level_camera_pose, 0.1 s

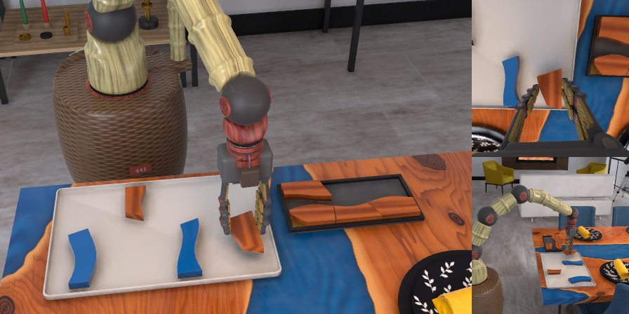R 21 826 854, 0 100 0, 98 0 21, 52. Base. Camera 1678, 0 62 79, 100 -1 0
R505707464500600500598500521052 B500500500

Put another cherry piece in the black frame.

R509703466500600500594500535040
